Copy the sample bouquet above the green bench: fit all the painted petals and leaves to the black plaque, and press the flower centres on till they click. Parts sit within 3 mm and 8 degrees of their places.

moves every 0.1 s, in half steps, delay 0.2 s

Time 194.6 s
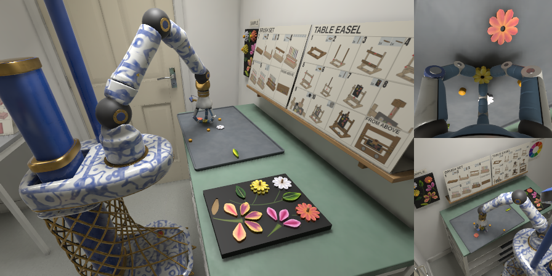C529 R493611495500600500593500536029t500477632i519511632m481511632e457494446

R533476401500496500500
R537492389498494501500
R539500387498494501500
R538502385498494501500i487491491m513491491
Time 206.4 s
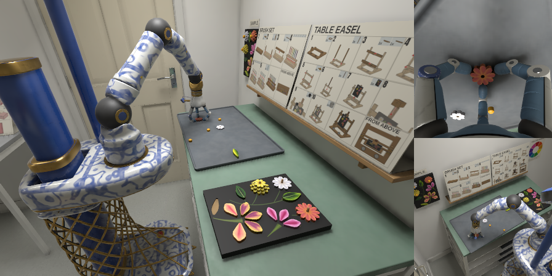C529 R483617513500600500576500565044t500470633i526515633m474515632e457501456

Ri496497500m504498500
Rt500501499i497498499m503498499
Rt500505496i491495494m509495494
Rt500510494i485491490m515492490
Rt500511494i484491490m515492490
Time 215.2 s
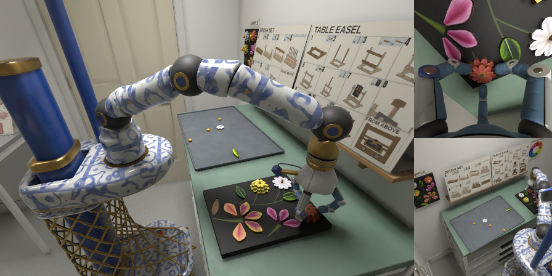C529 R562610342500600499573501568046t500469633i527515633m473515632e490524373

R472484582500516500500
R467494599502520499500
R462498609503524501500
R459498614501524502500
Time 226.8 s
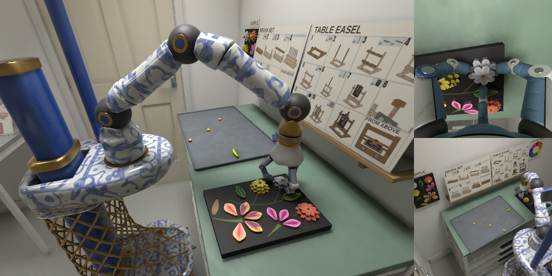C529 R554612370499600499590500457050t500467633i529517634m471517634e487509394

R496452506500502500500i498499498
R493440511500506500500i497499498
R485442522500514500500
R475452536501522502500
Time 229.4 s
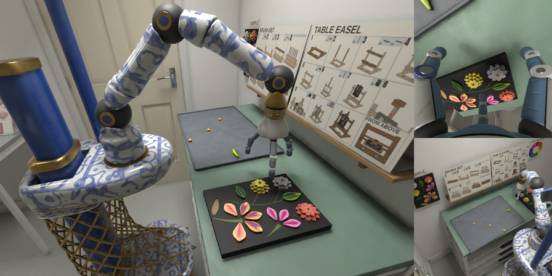C529 R546596383499600499576501435132t500428647i564537647m435537647e476495403

R487492524500502500500t500505500i490494500m509495500
R484496527500504500500t500505500i490494500m509495500
R481496530t500506500i490494500m509495500
R480496533500504500500t500507500i490494500m510495500
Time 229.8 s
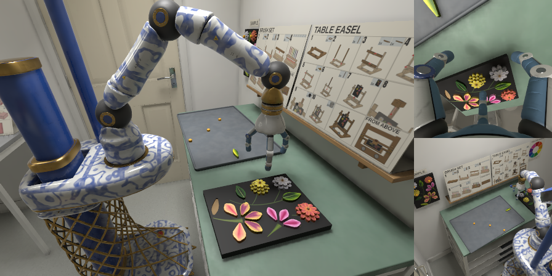C529 R544594386499600499575500434110t500435647i553531647m445531647e474494405

R477498538t500508500i490494500m510494500
R475500543502504499500t500508500i490494500m510494500
R472500546502506499500t500508500i490494500m510494500
R470498547501506502500t500508500i489494500m510494500
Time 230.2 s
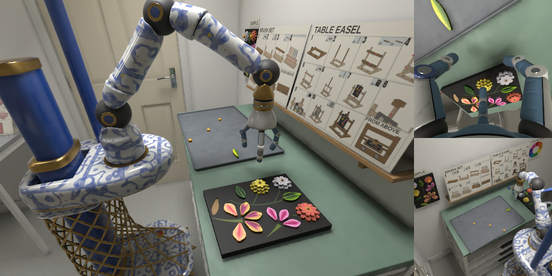C529 R540594393499600499574500432087t500444647i541524647m457525647e470490408

R470500549501504502500t500509500i489494500m511494500
R472502546500504500500t500512500i490494500m511494500
R473500543500504500500t500512500i495497500m507496500
R476502540501504502500t500513500i496498500m505497500
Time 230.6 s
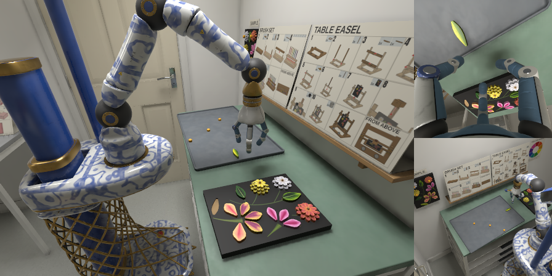C529 R533594404499600500571500429060t500454647i528517647m469518647e465487412

R477506538501504502500t500510499i499499499m502499499
R478510535500504500500t500509497i488493495m513493495
R483514529500504500500t500503500i499499500m502499500
R485518524t500504499i496498499m504498499
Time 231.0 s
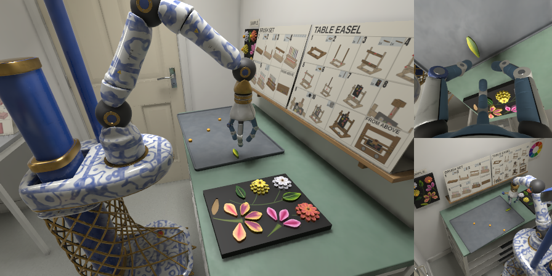C529 R528595413499600499568500427040t500470647i522513647m477514647e461485415

R490522519t500512496i488493494m512493494
R490524514500502500500t500500501i502501500m499500500
R493522511t500497502i507504503m493504503
R496520506
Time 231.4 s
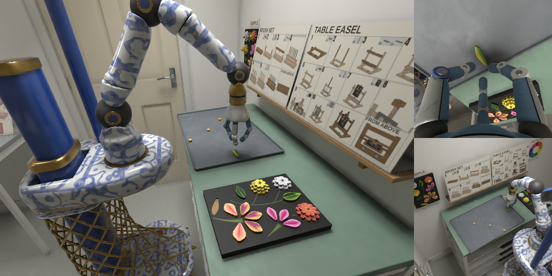C529 R524598418499600499567500426021t500478645i514508644m485509644e460485417

R497518503m495503502
R499514503
R501510502
R500506500
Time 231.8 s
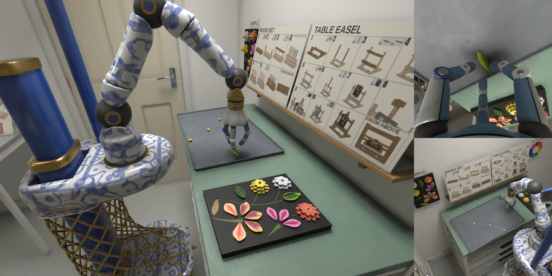C529 R523603420499600499566500425033t500475646i521512646m479512647e462486419

R500504500
R500504500
hold
R500502500
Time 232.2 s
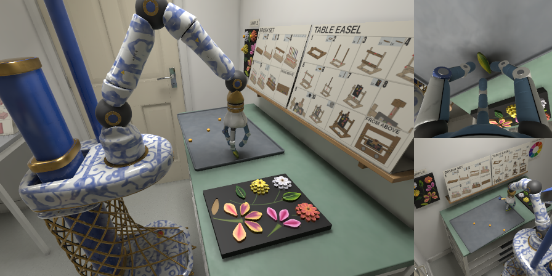C529 R523605420499600499566500425033t500475647i521512647m479512647e463487419

hold
R500502500
hold
hold
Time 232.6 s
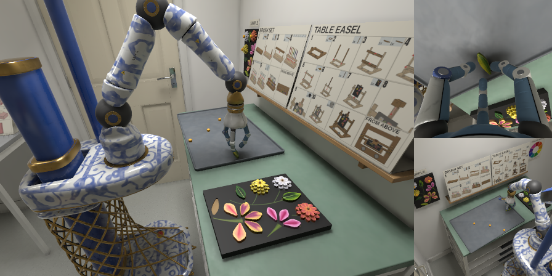C529 R523606420499600499566500425033t500475647i521512647m479512647e463487419

hold
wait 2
R499514498501502502500
R499528498
R500532500500502500500
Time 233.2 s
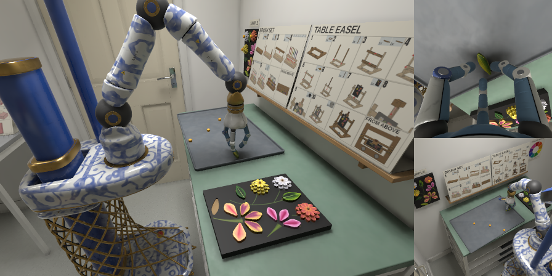C529 R523607420499600499566500425033t500475647i521512647m479512647e464487419

R500528500
R500516500
hold
hold
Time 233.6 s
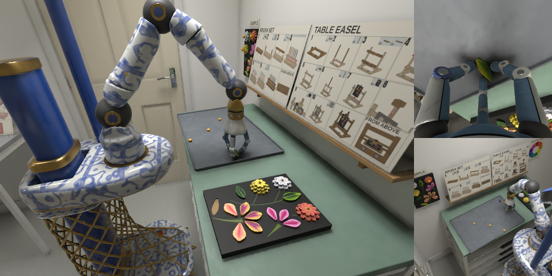C529 R523613420499600499565500424033t500475647i521512647m479512647e468490420

hold
Rt500505500i496498500m504497500
hold
Rt500505500i496497500m505497500
Rt500505500i496497500m505498500
Rt500503500i499500500m505498500
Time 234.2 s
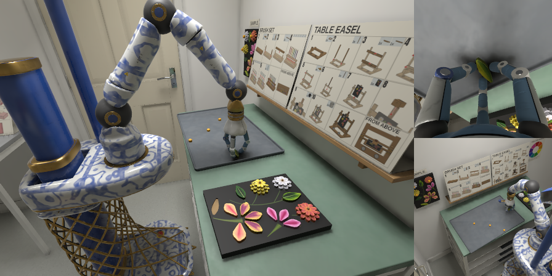C529 R523613420499600499565500424027t500479647i519511647m481511647e468490420

Rt500502499i497498498m503499498
Ri495497498m503499498
Ri495497498
Ri496497498m501500499
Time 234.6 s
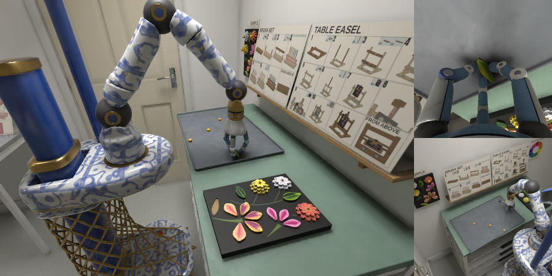C529 R523613420499600499565500424022t500482647i518511647m485509647e468490420

Rt500502499
Rm502501500
hold
hold
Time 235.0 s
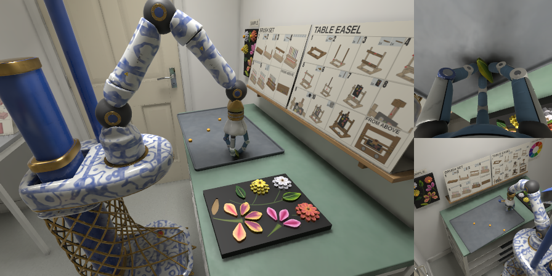C529 R523613420499600499565500424022t500482646i518510647m484508646e468490420

R497486497500498500500
R495470493500492500500
R494464483500480500500
R491466469500466500500
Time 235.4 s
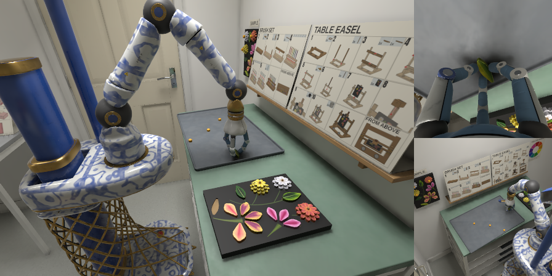C529 R523612420499600499566500425022t500482646i518510647m485509646e467489420

R487474458500456500500
R485482452500446500500
R483490446500440500500
R482496443498436501500
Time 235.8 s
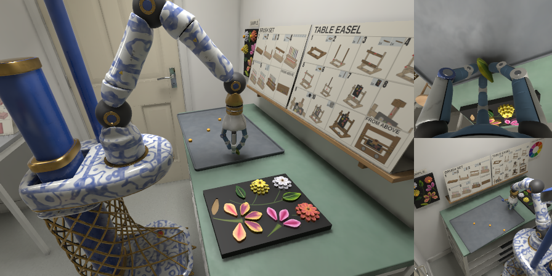C529 R521604413499600500582500442022t500482646i518510647m485509646e462485414

R481498441498434501500
R481500441499434503500
R483500440501434502500
R481500441500434500500
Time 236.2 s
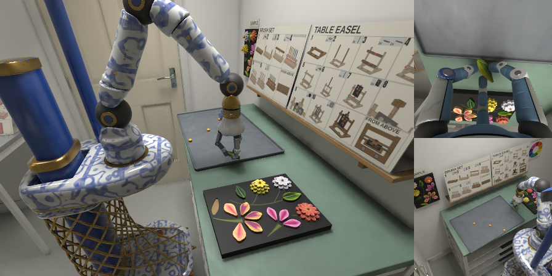C529 R517603401499600499599501486022t500482646i518510647m485509646e459483407

R481498441498436501500
R482498443498436501500
R482500443498434501500
R481500441498434501500
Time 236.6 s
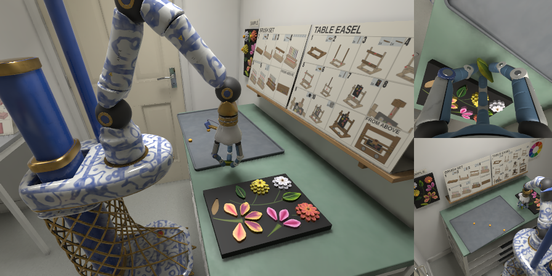C529 R513603388499600499593501535022t500482646i518510647m485509646e457482400

R481500441498434501500
R482500443500434500500
R481500441500434500500
R481500441498434501500
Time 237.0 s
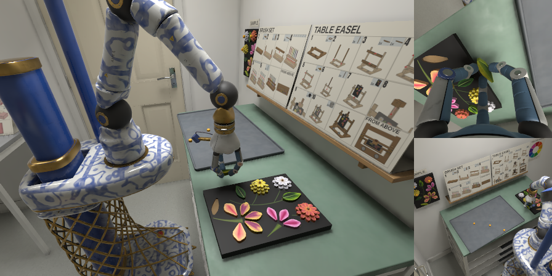C529 R509603376499600499565501576022t500482646i518510647m485509646e454482393

R483500445498436501500
R484500448498442501500
R485500452498448501500
R485502458498452501500
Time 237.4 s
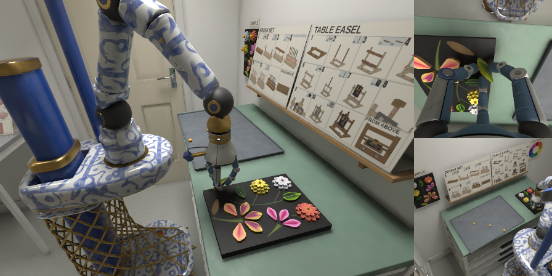C529 R505603363500600499521501598022t500482646i518510647m485509646e452482386

R487502464500458500500
R491504469500466500500
R491506475498474501500
R494506483498482501500
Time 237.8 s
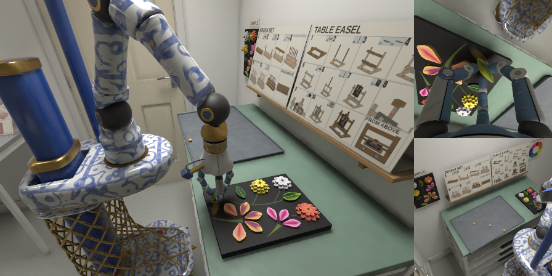C529 R502604354500600499484501599022t500482646i518510647m485509646e450483381

R497506491500490500500
R500506494500494500500
R501504497
R500504500
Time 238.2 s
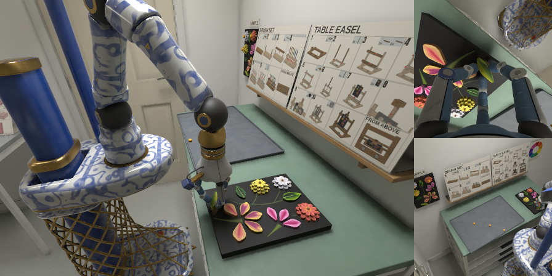C529 R501605350500600499469501595022t500482646i518510647m485509646e450484378

hold
hold
hold
hold
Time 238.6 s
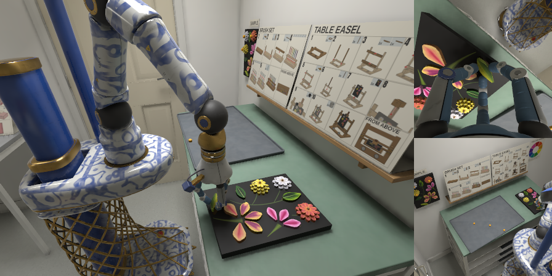C529 R501606349500600499468501595022t500482646i518510647m485509646e450484377

R500500500
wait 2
R503508503
R505514507503500501500
R504514505
R503510501
R500508500
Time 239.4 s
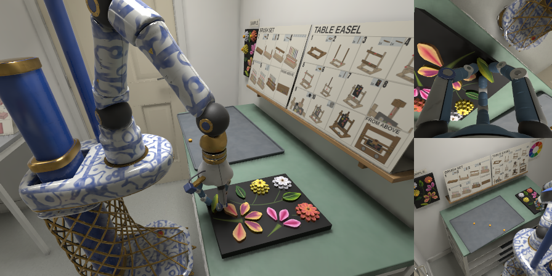C529 R501608350499600500468500595022t500482646i518510647m485509646e452485376

hold
R500502500
hold
hold
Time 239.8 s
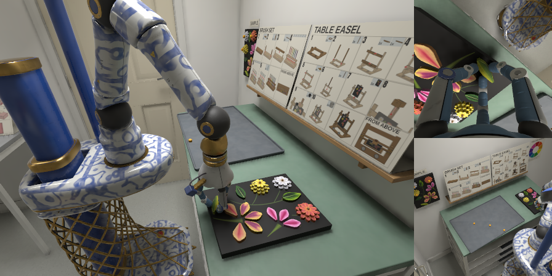C529 R502610350499600500468500595022t500482646i518510647m485509646e453486375

R500500500
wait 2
Rt500501500i498498499m501501500
Rt500501500i500500501m501500500
Rt500499500i501501500m499501500
Rt500498500i502501500m498501500
Rt500497500i502501500m497502500
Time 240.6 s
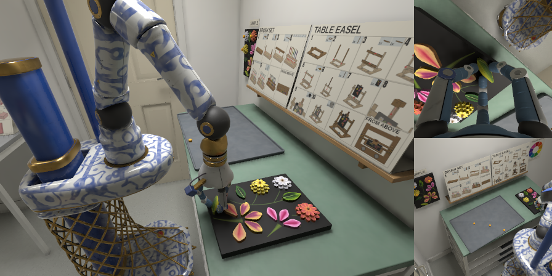C529 R502610350499600500468500595022t500482647i518510647m485509647e453486375

Rt500497500i502501500
Ri503501500
Ri503502500
hold
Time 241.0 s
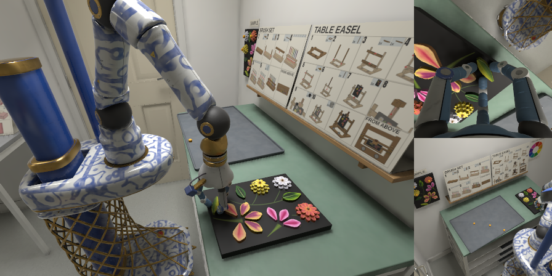C529 R502610350499600500468500595028t500478647i520511647m482510647e453486375

hold
R499486504t500502500i498499500m501500500
R496472512500502500500t500502499i497498499m503499499
R490468533500506500500t500505498i493496497m507496497
R486474556500510500500t500501500i498499500m500499500
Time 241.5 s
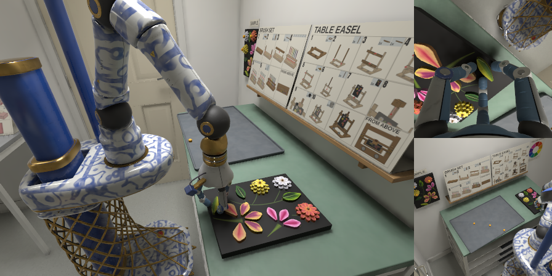C529 R502609350499600500468500595030t500478647i522513647m482511647e452486376

R481484579500512500500i499500500m500499500
R474492596501516502500t500503499i496498499m503498499
R470498608501518502500t500499500i501500500m499501500
R470500614502518499500t500499501i501500501m497502501
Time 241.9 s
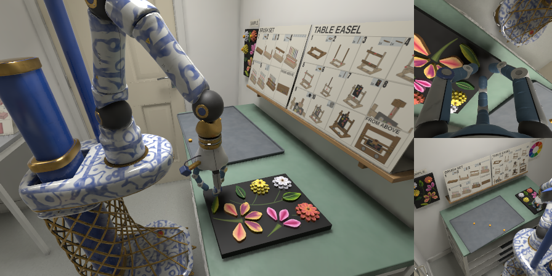C529 R499603362500600499475501597023t500480646i518510646m484508646e447481385

R469500617502520499500
R469500617503520501500i500500501
R469502617503520501500
R469502617503520501500
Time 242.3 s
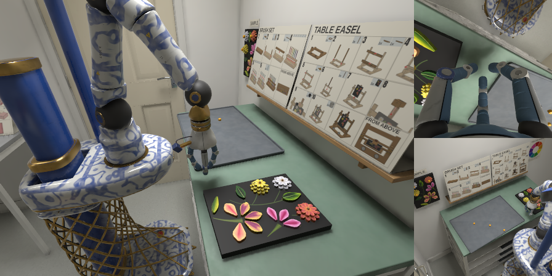C529 R492603386500600499489501599024t500480647i518510646m483509646e441476397

R469500617503518501500
R470500619503518501500
R472500614503518501500
R472500607503518501500
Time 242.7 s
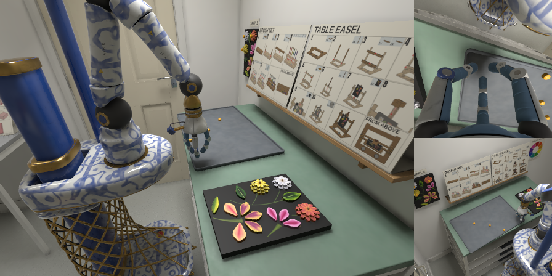C529 R485603412500600499504501600024t500480647i517510647m482510646e436475405

R475502598504516501500
R478502588504514501500
R482502576503512501500
R486504562503510501500
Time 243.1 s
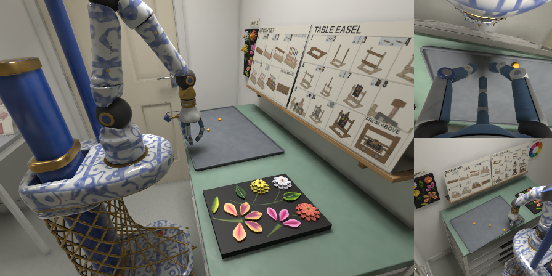C529 R479603435500600499517501599024t500480647i517510647m482510646e436475410

R489506548503508501500
R491508535503506501500
R495508521
R499508509
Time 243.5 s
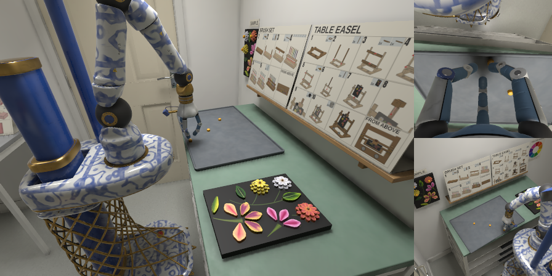C529 R475604448499600499525501597024t500480647i517510647m482510646e440476414

R501506504
R501504502
R500502500
hold
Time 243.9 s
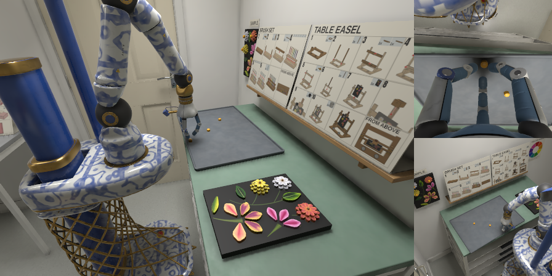C529 R475605451499600500526501597024t500480647i517510647m482510646e443477415

hold
R503500501499502498500
R506498504
R506498504
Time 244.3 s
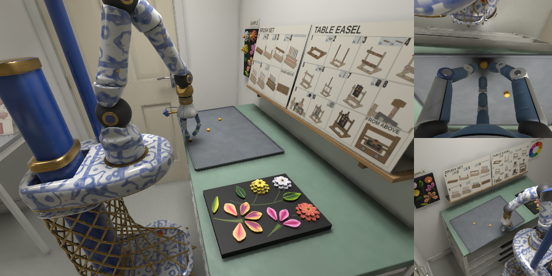C529 R475606451499600500526500596024t500480647i517510647m482510646e443477415

R503500503
hold
hold
hold
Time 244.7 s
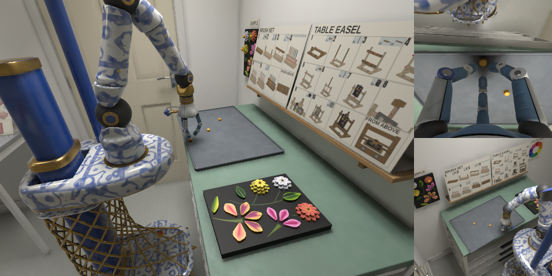C529 R476606452500600500527500596024t500480647i517510647m482510646e443477415

R501514502
R501530502
R503534501
R500528500
R500516500500502500500
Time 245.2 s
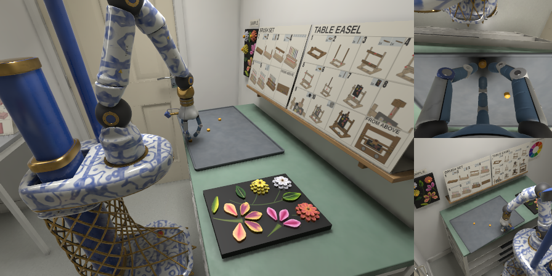C529 R476609453500600500527501596024t500480647i517510647m482510646e447479417

R500504500
hold
hold
Rt500503500i498499500m502499500
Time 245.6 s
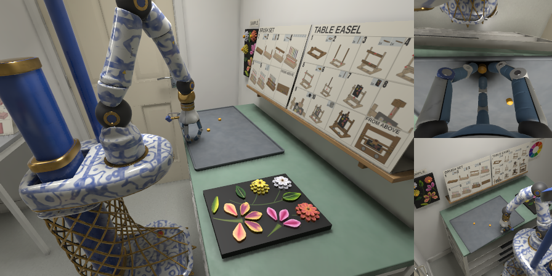C529 R476613453499600499528501596024t500480647i517510647m482510646e451480419

Rt500505500i496498500m504498500
Ri496498500
Rt500501500i499499500m502499500
Rt500502499i498498498m501500499
hold
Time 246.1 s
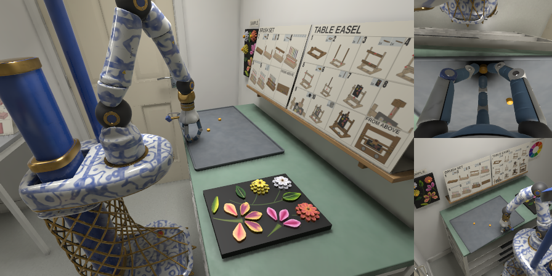C529 R476613453499600499528501596018t500484647i515509647m485508646e451480418

Rt500504499i497498499m502499500
Rt500503499m501499500
Ri497497499m501499500
hold
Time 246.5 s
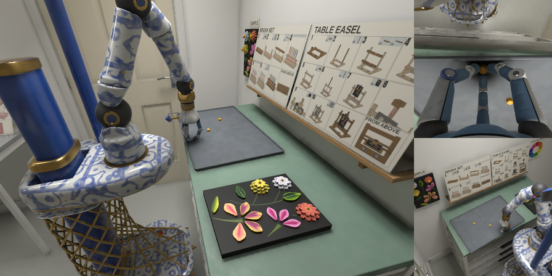C529 R476613453499600499528501596016t500484647i514509646m487508646e451480418

R504500501
R509500501
R509500501
R507500502
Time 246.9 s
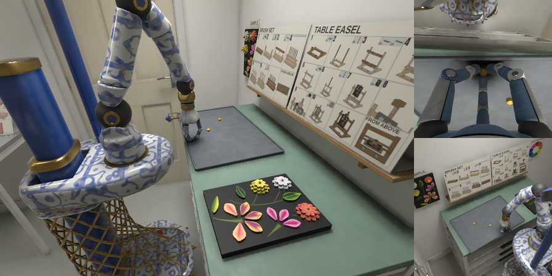C529 R476613453499600499528501596014t500485647i514508646m487507646e451480419

hold
hold
hold
Rt500501500i499499500
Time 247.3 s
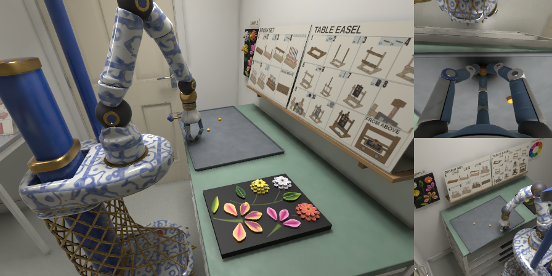C529 R478613453499600499528501596015t500485647i514508647m487507646e452481419

Rt500499500i500500501
Ri501500500m499501500
Rt500498500i502501500m498501500
Rt500498500m497501500
Rt500496500i503502500m496502500
Rt500496500
hold
Rm499501501
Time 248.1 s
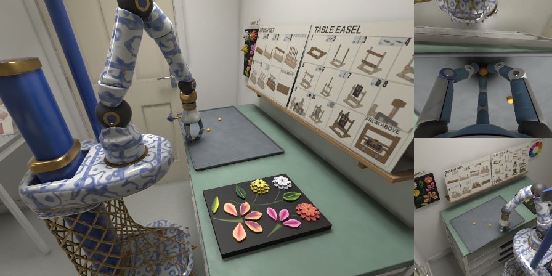C529 R478613453499600499528501596020t500482647i516509647m484509646e452481419

hold
Ri501500500
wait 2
R499498498t500501500i499500500
R497498499500498500500
R496498499
hold
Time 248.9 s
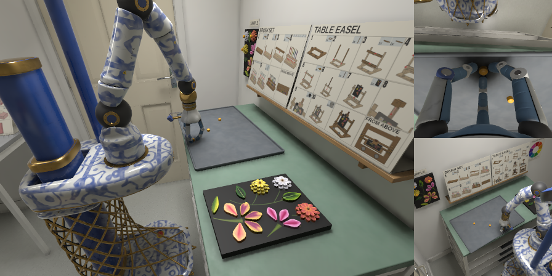C529 R477613453499600499528501596025t500480647i518510647m482510647e452481418

R497498499
hold
hold
hold
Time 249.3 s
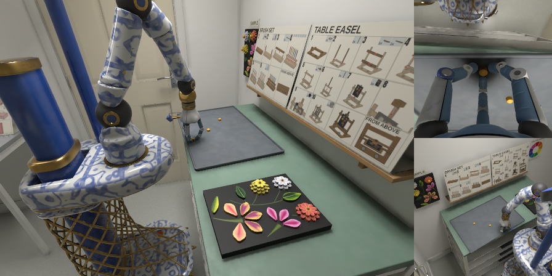C529 R477612453499600499527501596024t500480647i517510647m482510647e451480418

R503502501500498500500
R505502502
hold
hold
hold
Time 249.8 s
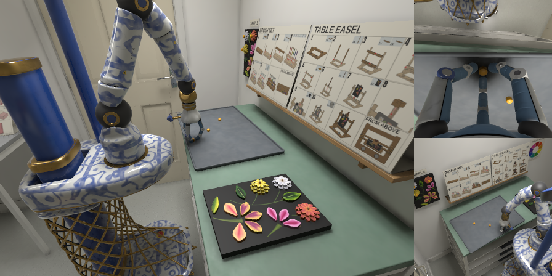C529 R477613453499600499526501597024t500480647i517510647m482510647e452481418

Rt500505500i496497500m505497500
hold
Rt500505500i496497500m505497500
Rt500505500i495497500m505497500
Rt500503500i497499500m501500500
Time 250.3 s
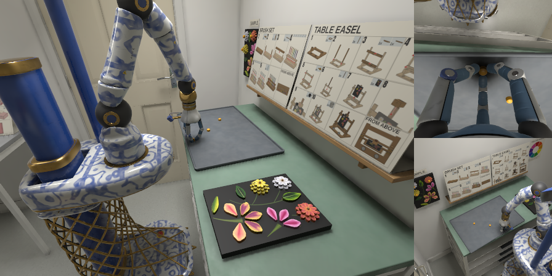C529 R477613453499600499526501597016t500484647i514508647m486508647e452481418

Rt500503499i496498498m504498498
Rt500502498m504498497
hold
hold
hold
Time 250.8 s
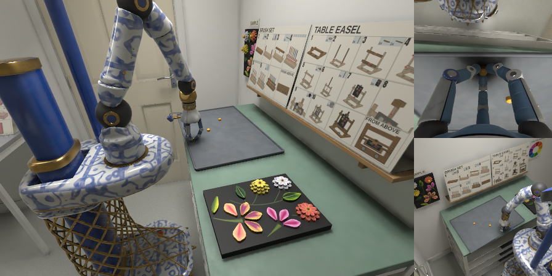C529 R477613453499600499526501597013t500486647i513507647m487508647e452481418

R499484498
R501466496
R506448487
R517440475500502500500
